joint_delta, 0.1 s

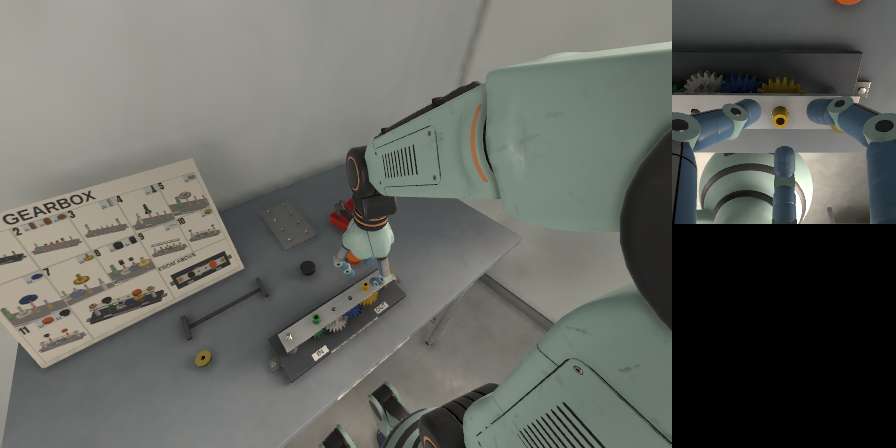R joints 17 -14 129 4 54 101, 271 -85 114, 0 -1 -100, -51 -86 1, 41, tips 0 -28 146, 24 14 146, -25 15 146. Torso joints 165. Base. Camera 46 161 569, 58 -43 -69, -60 -80 0

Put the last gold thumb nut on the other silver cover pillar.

R393502502481490451501t500500500i500500500m500500500
